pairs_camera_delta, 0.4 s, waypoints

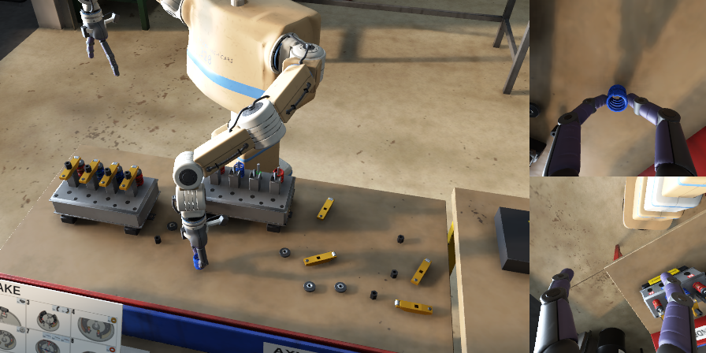R -509 -359 1615, -1 73 68, 71 49 -51, 126, tips 0 -74 146, 0 74 147. L -177 221 1382, -1 73 68, 40 63 -67, 25, tips 0 20 146, 0 -22 146. Base. Camera 1142, 1 -73 -68

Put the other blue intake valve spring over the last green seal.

R: position x=+0 y=+0 z=+0 rotation rx=+0.0 ry=+0.0 rz=+0.0 thumb thumb_x=+0 thumb_y=+0 thumb_z=+0 index index_x=+0 index_y=+0 index_z=+0 | L: position x=+6 y=-55 z=-18 rotation rx=+0.0 ry=-1.7 rz=-1.5 grip=-15 thumb thumb_x=+0 thumb_y=-15 thumb_z=-6 index index_x=+0 index_y=+22 index_z=-9 | base forward=+0 left=+0 turn_left=+0.0
